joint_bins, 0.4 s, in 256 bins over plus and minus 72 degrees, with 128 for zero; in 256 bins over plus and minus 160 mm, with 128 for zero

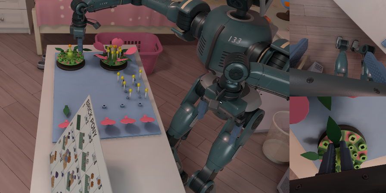R joints 95 88 -100 82 -89 85 -151, 375 -590 96, 0 1 -100, 58 81 1, 10. L joints 119 57 -101 110 -70 98 -127, 409 252 257, 0 0 -100, 0 -100 0, 110. Torso joints 361. Base. Camera 1037 584 858, -55 -57 -61, -77 63 10

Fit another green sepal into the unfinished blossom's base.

127 128 128 128 128 127 128 1 128 128 128 128 128 128 128 255 128 128 128 128
